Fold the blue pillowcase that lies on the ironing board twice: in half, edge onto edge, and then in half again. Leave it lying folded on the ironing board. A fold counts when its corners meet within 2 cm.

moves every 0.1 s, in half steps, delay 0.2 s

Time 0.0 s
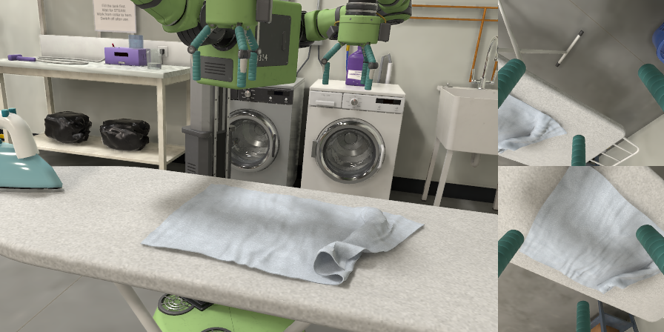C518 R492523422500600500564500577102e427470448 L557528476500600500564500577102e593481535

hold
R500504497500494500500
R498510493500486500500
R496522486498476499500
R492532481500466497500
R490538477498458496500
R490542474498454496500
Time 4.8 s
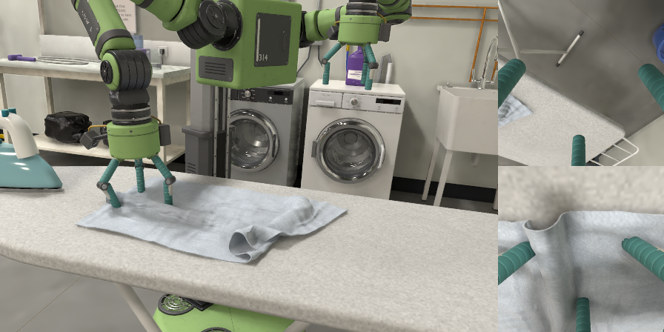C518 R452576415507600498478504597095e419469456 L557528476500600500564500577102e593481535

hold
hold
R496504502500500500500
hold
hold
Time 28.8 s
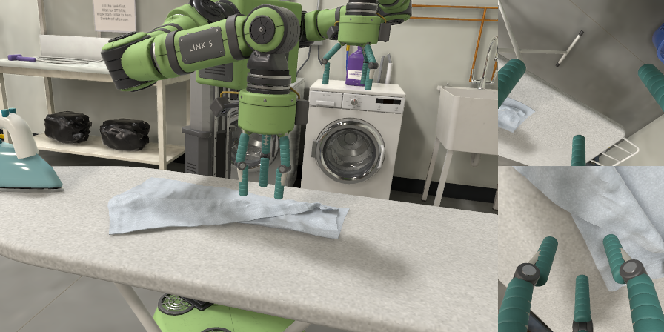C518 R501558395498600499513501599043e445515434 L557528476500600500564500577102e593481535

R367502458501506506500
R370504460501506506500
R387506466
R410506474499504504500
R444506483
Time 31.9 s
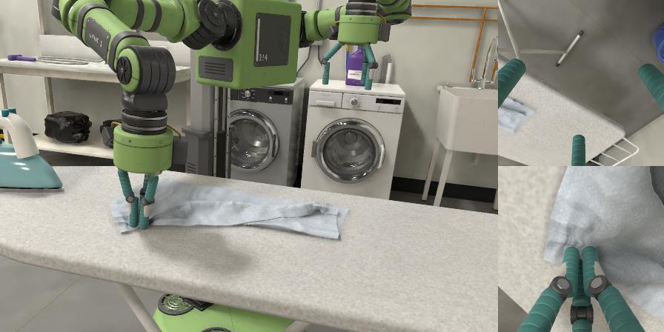C518 R460573393492600501520500598005e424493444 L557528476500600500564500577102e593481535

hold
hold
R501496508
R500482516
R500458528
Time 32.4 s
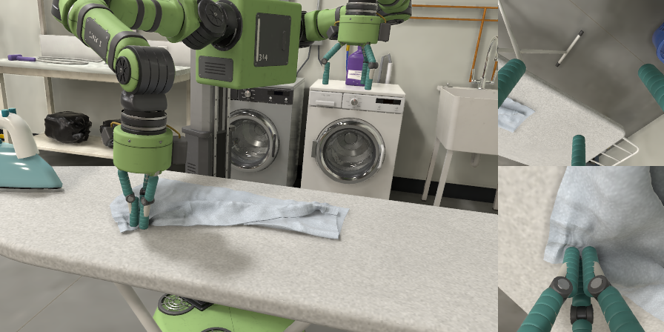C518 R460573393492600502520500598004e424493444 L557528476500600500564500577102e593481535

R500436541500502500500
R501428560500512500500
R501434575503526500500
R501454585503536500500
R501476588504542501500
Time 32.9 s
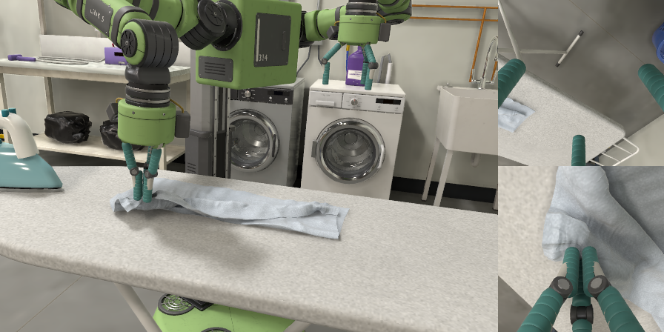C518 R460562403492600502526500597004e420481450 L557528476500600500564500577102e592481535

R501500591503544500500
R501518591504544501500
R501540591503542500500
R502554587503540500500
R501558575503536500500
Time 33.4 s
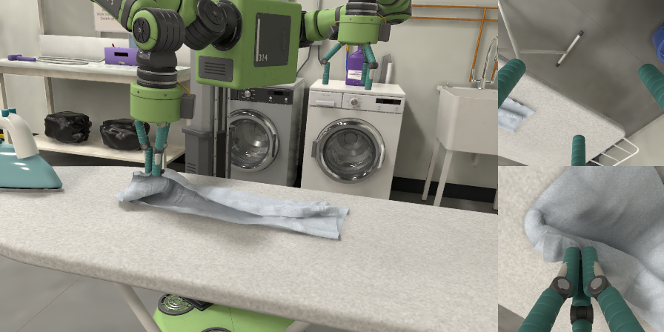C518 R460562421493600506553498584004e417471457 L557528476500600500564500577102e592481535

R501550562503530500500
R502538545502522501500
R502528532502514501500
R502518520502508501500
R501508511502504501510
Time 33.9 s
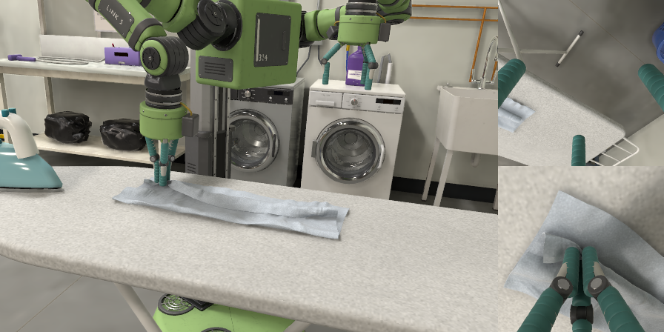C518 R460571434494599509569498572004e418470457 L557528476500600500564500577102e592481535

R501502508
R502496510500500500517
R504488514
R506472515
R499440502498494499500
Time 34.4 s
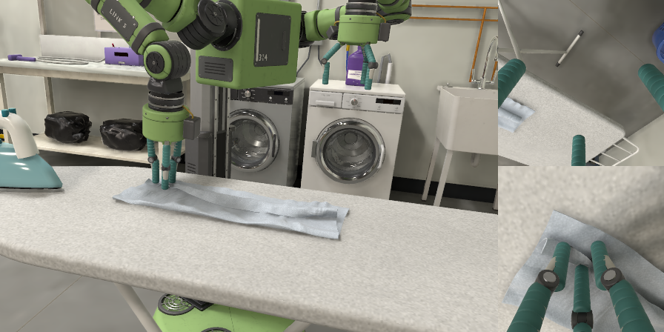C518 R461572437494599509571498571028e418470457 L557528476500600500564500577102e593481535

R487418484498488499490e485464547
R471444459498478499500e484482533
R460492445496472499489
R465546451497474500500
R478572464498482499500
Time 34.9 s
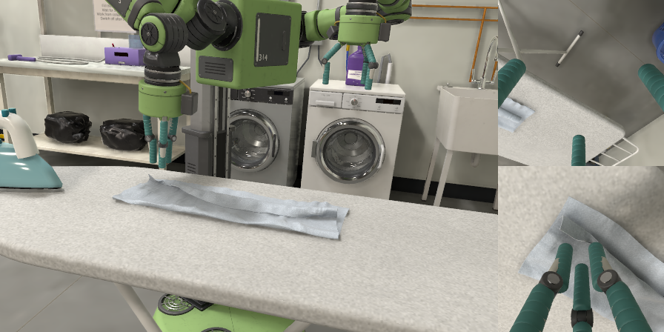C518 R457561433494600507563498578013e415465464 L557528476500600500564500577102e593481535

R490566484
R495546496
R494522511496500502500
R492506519493500502521
R489502527
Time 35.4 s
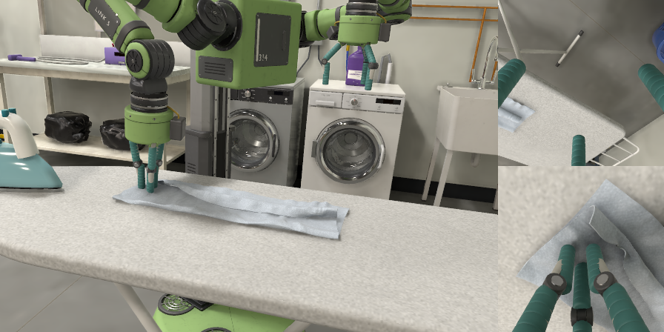C518 R454572428494600506557499582013e416471459 L557528476500600500564500577102e593481535

R486502530494500501537
R487508528
R487508526498500499527
R491498521
R494484513502500501508
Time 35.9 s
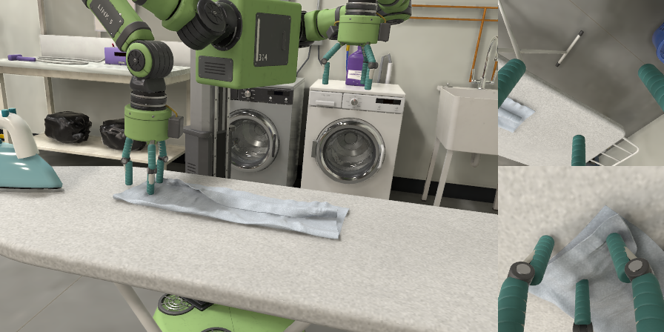C518 R452573434493600502557502582065e416467462 L557528476500600500564500577102e593481535

R499464504500498500500
R500448500501494498485
R500436497502486494500
R498432496504476488481
R497446495505470484500
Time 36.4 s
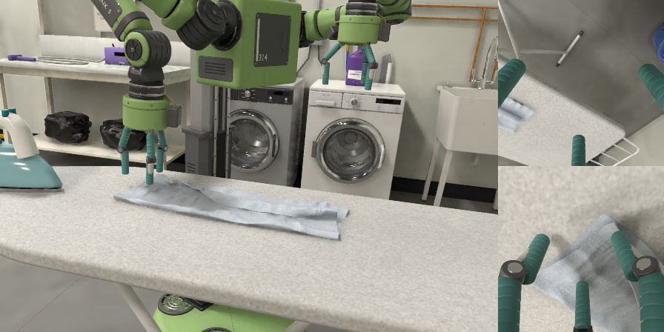C518 R451566435494600502554501584059e415462468 L557528476500600500564500577102e593481535

R497466495504466483487
R498490496503470484500
R498506496503476487500
hold
R500506497501492496500
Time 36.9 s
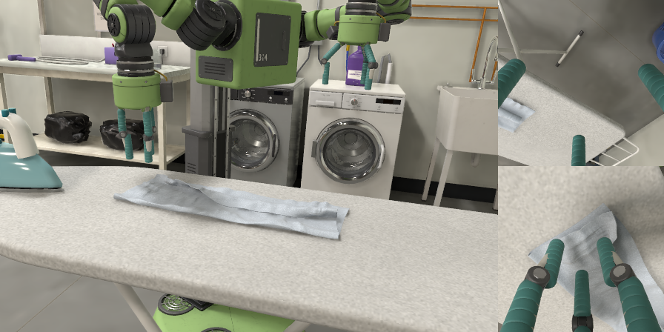C518 R451559434505600505535494593036e411462475 L557528476500600500564500577102e593481535

R498502499
hold
hold
hold
R518500487500496500487
R541502471498490499481
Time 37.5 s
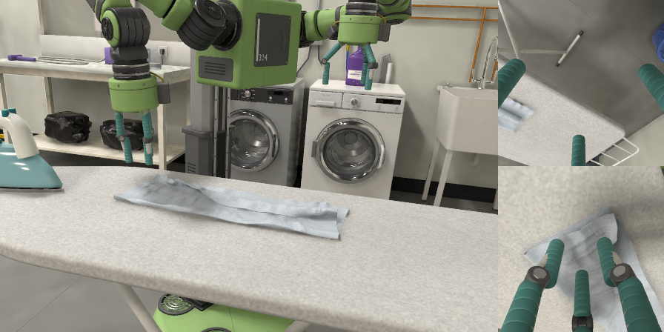C518 R451560434506600505532493595036e410463475 L557528476500600500564500577102e593481535

R570504451497482497500
R591508434494476498500
R603512426494472498500
R607520424493472497496
R604530427494472495500
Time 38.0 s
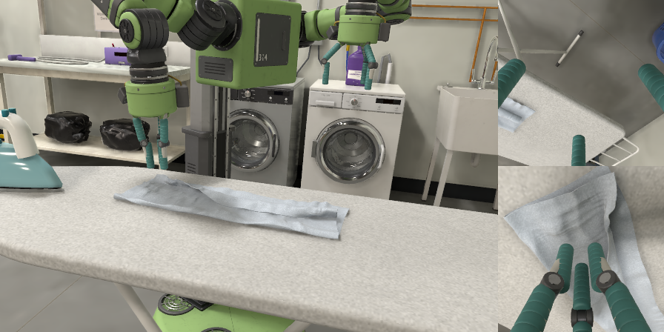C518 R464561424507600504519495598017e414470462 L557528476500600500564500577102e593481535

R598540432494474495500
R575548448495480496500
R550552463496488499500
R525542482
R511530493497496500500
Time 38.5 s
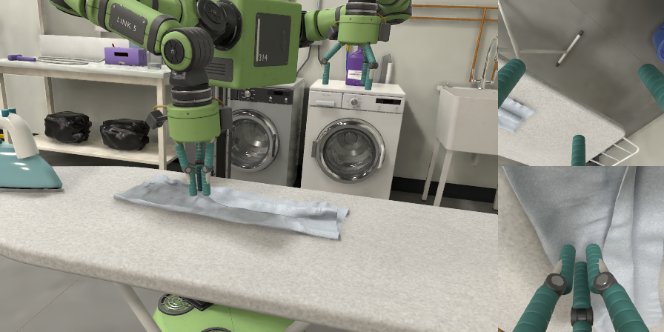C518 R482569411509600502502498600013e422489446 L557528475500600500564500577102e593481535

R504518498498498499500
R502510501
R509504505497500500500
R517504511496500502522
R526504516496500502500
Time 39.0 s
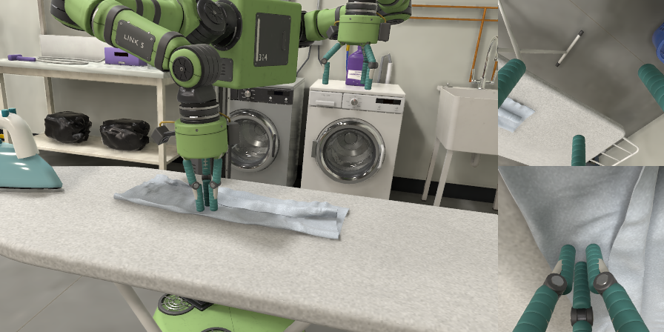C518 R484573410509600501501499600013e423492445 L557528476500600500564500577102e593481535

R530504517496500502540
R529510515497500503528
R527512514499500502525
R530518517
R530520517500500500532
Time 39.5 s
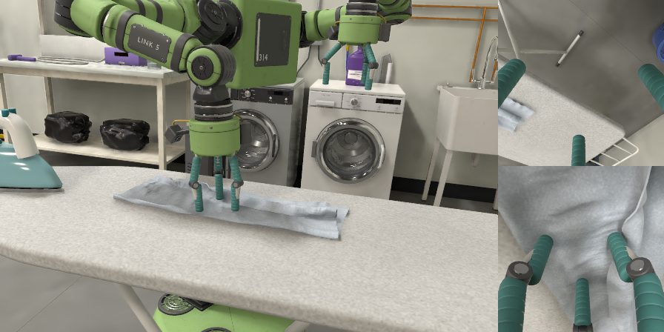C518 R489573414506600498501502600068e425496443 L557528476500600500564500577102e593481535

R523516513
R514508508
R504490501
R504476501500500497490
R511454493501500498490
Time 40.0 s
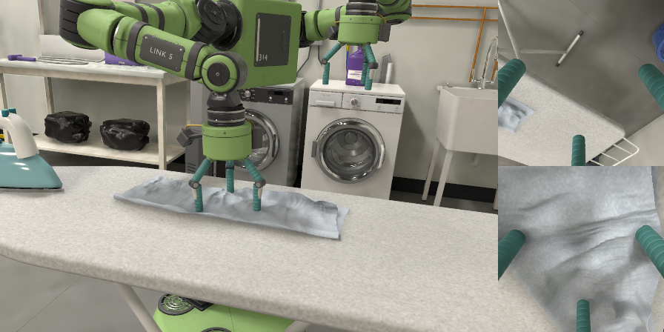C518 R493575416506600498501502600100e427500441 L557528476500600500564500577102e593481535

R521436483501500498460
R546432462504500498460
R565440444505500497460
R572460439505500497460
R563476448504500498474
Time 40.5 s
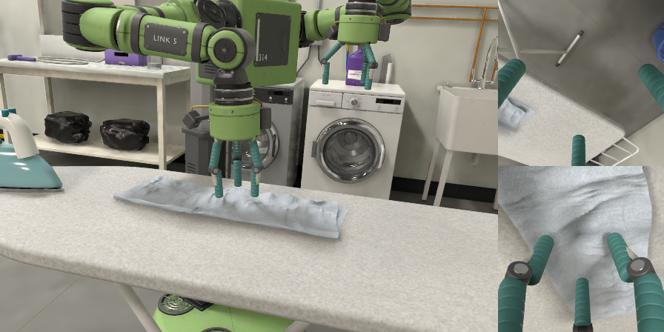C518 R499563411508600499501501600039e431505439 L557528476500600500564500577102e593481535

R542488467
hold
hold
hold
hold
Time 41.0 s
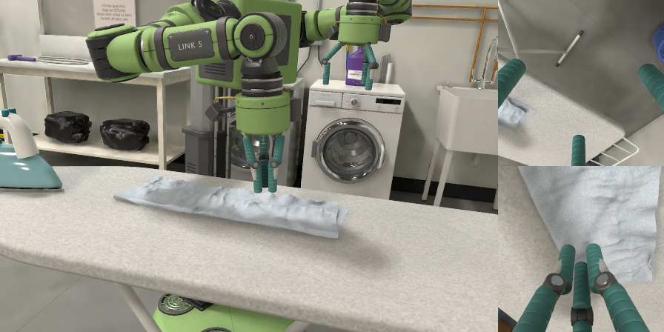C518 R508560404508600501501499600013e441514435 L557528476500600500564500577102e593481535

hold
R519502505501500498500
R538502513503500497500
R565504521505500497500e552522486
R584506526505500497500
R597512529505500497500
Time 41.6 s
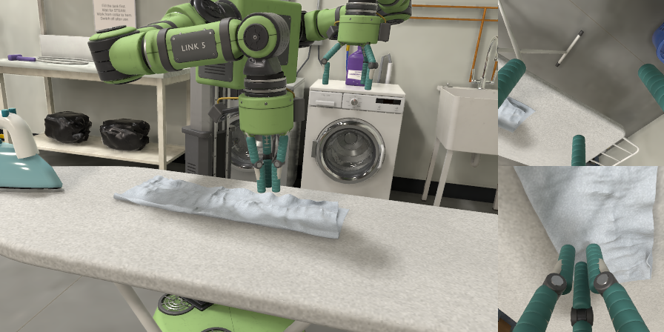C518 R511560405510600502501498600013e445516434 L557528476500600500564500577102e593481535

R600516532507500495500
R599526530507500495500
R590534529
R569540522503500497500
R544542515503500497500
